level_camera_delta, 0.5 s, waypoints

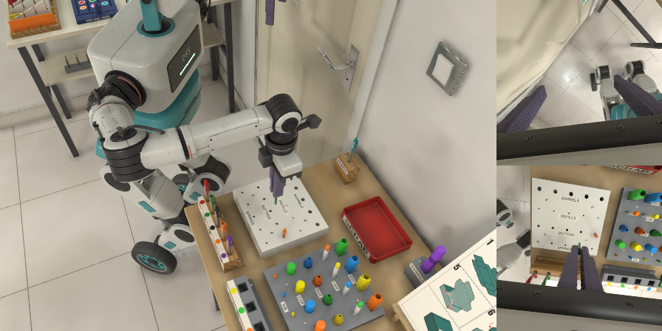R 69 828 582, 0 100 0, 38 0 -93, 6. L 87 703 1181, 0 100 0, -32 0 -95, 128. Base. Camera 988, 0 78 62, 100 0 0

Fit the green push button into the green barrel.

R393468515500500501494 L500500500 B500500500
